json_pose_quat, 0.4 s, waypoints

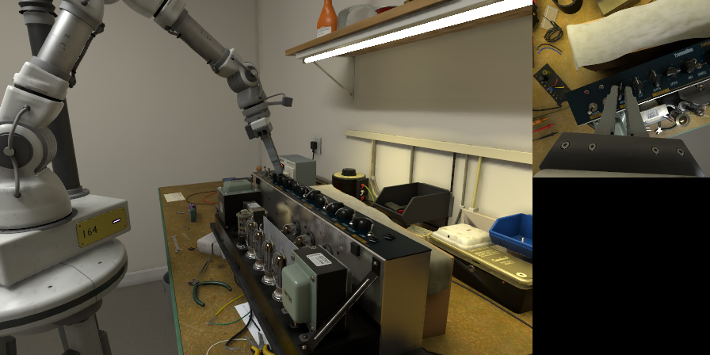R 378 408 233, 31 15 -94, 34 -94 -4, 13. Camera 706 -351 404, -42 88 -23, 90 43 -3
{"arm": {"position": [0.378, 0.408, 0.233], "rotation": [0.050, -0.971, -0.165, -0.166], "gripper": 0.013}}

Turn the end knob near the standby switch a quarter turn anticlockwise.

{"arm": {"position": [0.372, 0.405, 0.279], "rotation": [0.052, -0.972, -0.157, -0.166], "gripper": 0.053}}
